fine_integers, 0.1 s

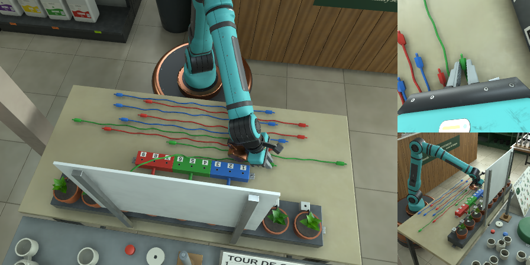R 675 359 16, 6 50 -87, 99 -12 0, 15. Camera 1138 201 1023, -48 -10 -87, -17 99 -2
67508,35882,1582,-20497,-18209,-5542,1459

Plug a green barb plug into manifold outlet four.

67906,35298,6153,-20147,-19581,-4425,0
